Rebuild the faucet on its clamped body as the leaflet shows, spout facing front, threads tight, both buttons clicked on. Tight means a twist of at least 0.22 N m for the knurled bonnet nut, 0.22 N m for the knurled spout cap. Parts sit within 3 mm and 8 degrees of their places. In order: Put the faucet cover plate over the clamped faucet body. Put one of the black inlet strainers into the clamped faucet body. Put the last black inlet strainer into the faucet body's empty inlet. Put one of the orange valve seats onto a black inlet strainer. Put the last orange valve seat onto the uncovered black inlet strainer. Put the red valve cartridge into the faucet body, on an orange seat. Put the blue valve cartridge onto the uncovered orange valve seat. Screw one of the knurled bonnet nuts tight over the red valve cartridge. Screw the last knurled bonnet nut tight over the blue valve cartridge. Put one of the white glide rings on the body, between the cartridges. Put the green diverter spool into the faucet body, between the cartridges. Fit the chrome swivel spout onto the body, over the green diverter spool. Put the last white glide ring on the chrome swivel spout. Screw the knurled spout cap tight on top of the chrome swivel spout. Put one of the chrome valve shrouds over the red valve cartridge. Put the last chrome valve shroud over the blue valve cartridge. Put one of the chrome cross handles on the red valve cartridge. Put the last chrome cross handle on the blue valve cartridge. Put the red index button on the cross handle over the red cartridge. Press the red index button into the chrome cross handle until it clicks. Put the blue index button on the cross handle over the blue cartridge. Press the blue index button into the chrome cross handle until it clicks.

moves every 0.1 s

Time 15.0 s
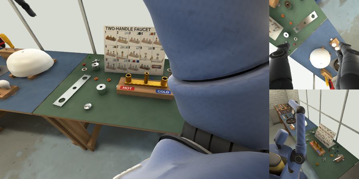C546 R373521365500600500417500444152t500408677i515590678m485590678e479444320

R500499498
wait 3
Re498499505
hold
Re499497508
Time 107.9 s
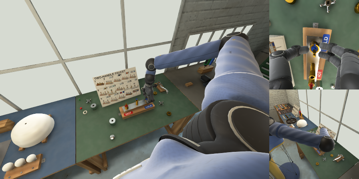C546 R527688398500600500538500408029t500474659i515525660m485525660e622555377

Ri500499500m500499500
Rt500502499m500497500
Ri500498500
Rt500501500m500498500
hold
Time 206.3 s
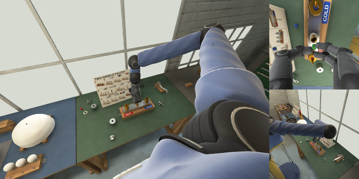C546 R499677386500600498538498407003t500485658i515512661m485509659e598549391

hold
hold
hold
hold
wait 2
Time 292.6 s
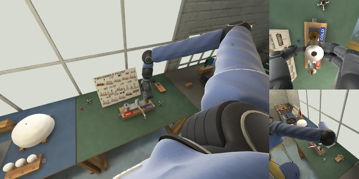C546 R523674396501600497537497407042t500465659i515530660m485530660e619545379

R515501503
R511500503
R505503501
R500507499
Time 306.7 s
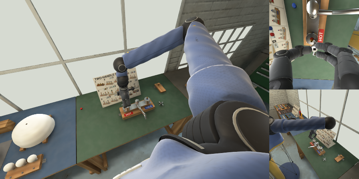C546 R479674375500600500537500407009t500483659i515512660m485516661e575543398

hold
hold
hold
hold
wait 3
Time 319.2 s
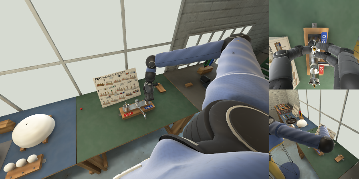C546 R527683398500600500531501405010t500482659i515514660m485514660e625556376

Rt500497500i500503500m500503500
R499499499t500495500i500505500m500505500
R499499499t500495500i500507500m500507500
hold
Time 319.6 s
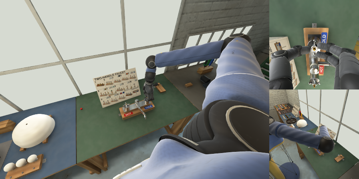C546 R527683398500600500531500405019t500477659i515519660m485519660e625556376

hold
hold
hold
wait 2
R494490498i500501500m500501500
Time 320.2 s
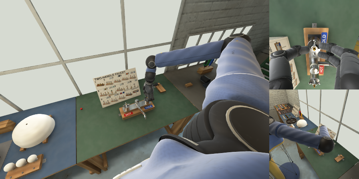C546 R527683398500600500531501405024t500476659i515522660m485522660e625556376

R486483496
R471484493
R456488491
R445493491
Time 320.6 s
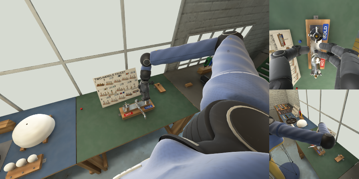C546 R514677396499600501531501405025t500475659i515523660m485523660e615555382

R441497490499499500500
R440498489
R440497488500499500500
R440498488
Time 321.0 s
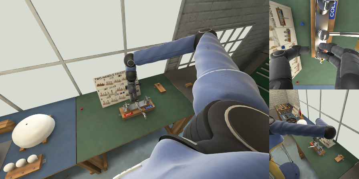C546 R489677392500600500532500405025t500475659i515523660m485523660e590555394

R440498489
R440498488500499501500
R440498489
R440499489501499500500
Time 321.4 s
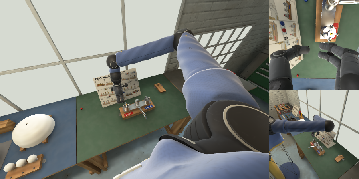C546 R462677387500600500533500406025t500475659i515523660m485523660e564557400

R441499489501499500500
R440498489e437482503
R440499489500499501500e438481500
R439499491e442497497
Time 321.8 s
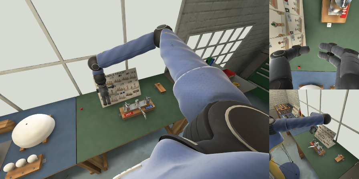C546 R436676383500600500534500406025t500475659i515523660m485523660e535552402

R441503491e445508494
R441505494
R441510495501499500500
R441512498e441505484
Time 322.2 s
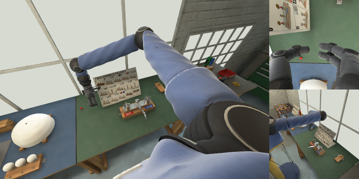C546 R410678381501600500535500406025t500475659i515523660m485523660e510555398

R442516500500499501500e441498482
R444521504e444504480
R448527507501499501500
R452526510
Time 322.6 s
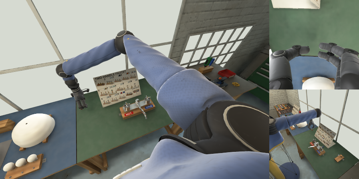C546 R386688383501600499537499407025t500475659i515523660m485523660e485558389

R457527510
R466526508
R475523505
R486518503501499501500
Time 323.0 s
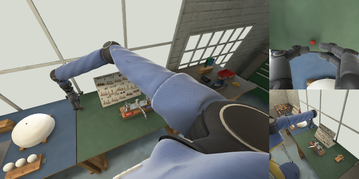C546 R370700386501600499537499407025t500475659i515523660m485523660e469567379

R495513501
R500506500
hold
hold
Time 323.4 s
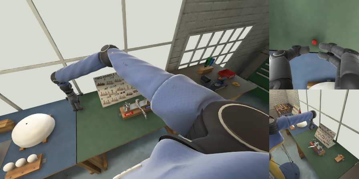C546 R369704387500600500538500407025t500475659i515523660m485523660e467570377

hold
hold
R502508498
R504517498
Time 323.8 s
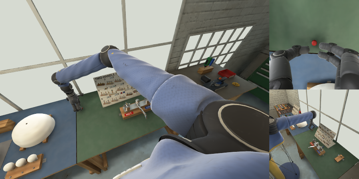C546 R369707387500600500537500407025t500475659i515523660m485523660e467571378

R503518498
R501513498
R500506498
hold
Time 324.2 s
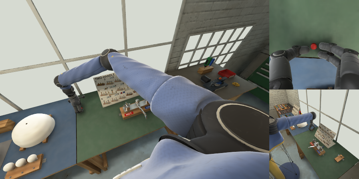C546 R370712387500600500537500407025t500475659i515523660m485523660e467575377

hold
Rt500505500i500496500m500495500
Rt500506500i500495500
Ri500495500m500495500
Rt500503500i500495500m500495500
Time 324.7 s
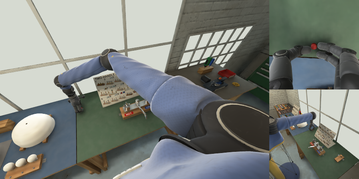C546 R369712387500600500537500407015t500481659i515518660m485518660e467575377

Rt500503500i500495500m500495500
Rt500503500i500495500m500495500
Rt500504500i500495500m500495500
Rt500499499i500500499m500495499
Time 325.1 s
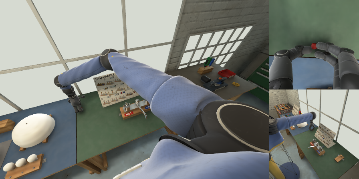C546 R369711387500600500537500407008t500483660i515515661m485512660e467575377

Ri500500499m500495500
Rt500502498i500497498m500500499
Rt500504498i500496499m500500499
Rt500505498i500495498m500499498
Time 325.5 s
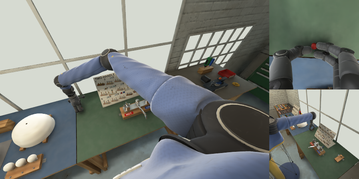C546 R369712387500600500537500407007t500483659i515515661m485510659e467575377

R501497499m500499499
R504490498
R510482497
R525477497
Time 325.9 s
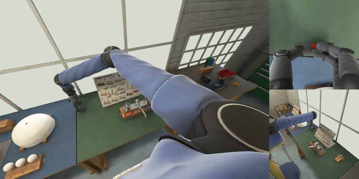C546 R373707386500600500537500407007t500483659i515516661m485509658e470572379

R538475495e536480523
R549476494500500500500
R554478493
R557481493
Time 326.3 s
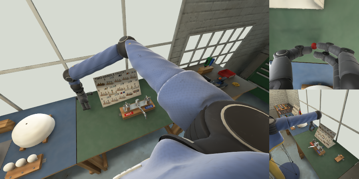C546 R394697384499600501537501407007t500483659i515516661m485509658e490563391

R557481493
R557482493e550487517
R557481493e550484514
R558481493
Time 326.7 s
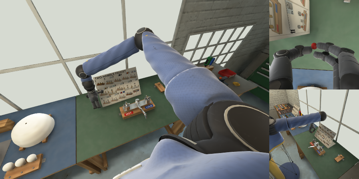C546 R419689382499600501537501407007t500483659i515516661m485509658e513556398

R557479493
R558482492
R557481493
R557481494e556488502
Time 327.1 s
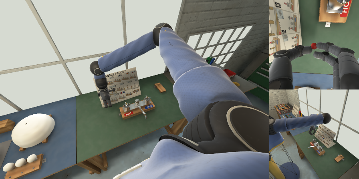C546 R444681379499600501537501407007t500483659i515516661m485509658e538551402

R556482493e554487499
R554483493e554489497
R551485493e552493495
R542489495e544496494
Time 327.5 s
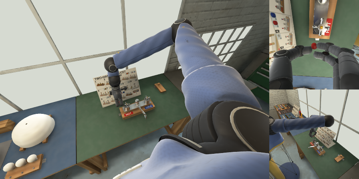C546 R467674377499600501537501407007t500483659i515516661m485509658e561545401

R533495495e536500495
R520500497e523502497
R509505499e511503499
R504506498
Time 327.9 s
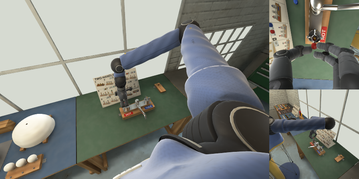C546 R475676377500600500537500407007t500483659i515516661m485509658e571547399

hold
hold
R500498498
hold
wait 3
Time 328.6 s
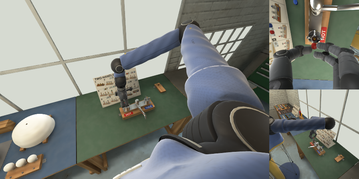C546 R475676376500600500537500407007t500483659i515516661m485509658e571547399

R505500501
R510502503
R511502502
R508501501
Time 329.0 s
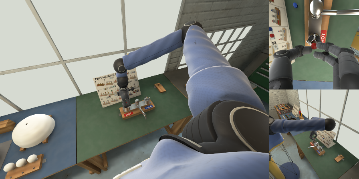C546 R479678378500600500537500407007t500483659i515516661m485509658e575548398

R503502500
R500503499
R499504499
R499504499
